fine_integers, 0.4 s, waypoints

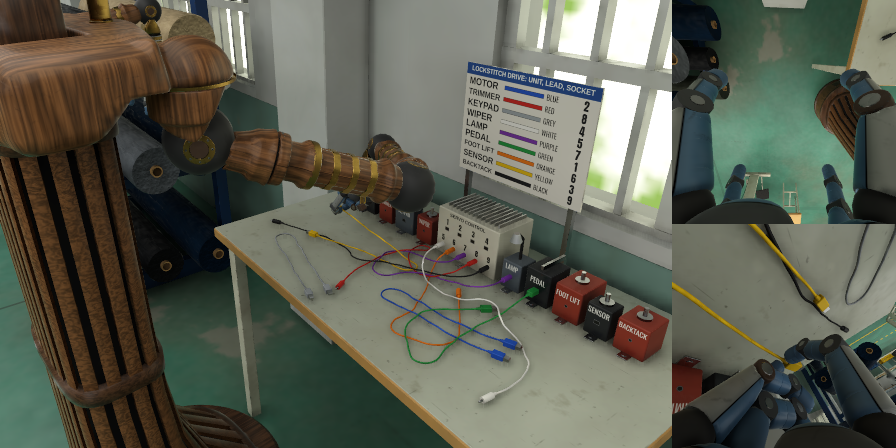R 696 92 868, -8 54 -84, -13 83 55, 0, tips 0 33 124, 14 0 167, -1 -29 69, -14 0 167. L 399 650 1162, 0 0 -100, 67 -74 0, 195, tips 0 110 179, 110 0 179, 0 -110 179, -110 0 179. Base. Camera -351 -1149 1640, 57 69 -45, 77 -64 -2
69632,9239,86779,2255,-29607,-8818,0,0,3297,12432,1423,20,16696,-73,-2879,6853,-1354,21,16693,39944,64969,116197,29270,11284,-4,19540,0,10974,17884,10977,3,17882,0,-10966,17888,-10981,4,17880,0,0,0

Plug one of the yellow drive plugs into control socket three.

69634,9246,87909,2208,-29334,-9416,0,0,3347,12296,-98,0,15630,62,-2575,5908,130,2,15633,39960,65011,116155,29270,11284,-9,19540,0,10974,17884,10977,3,17882,0,-10966,17888,-10981,4,17880,16,2,1
